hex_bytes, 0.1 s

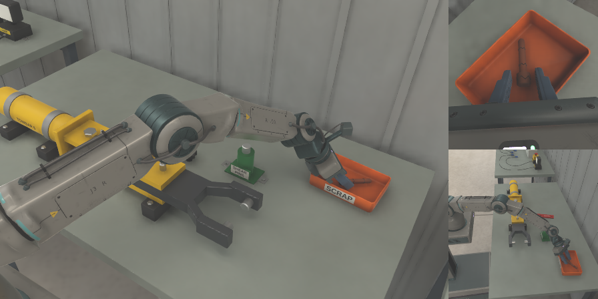R 326 736 807, 66 74 11, 16 0 -99, 36. Base. Camera 764, 2 63 78, 100 -3 0

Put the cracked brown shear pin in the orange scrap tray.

800800800800800800AC4800800800
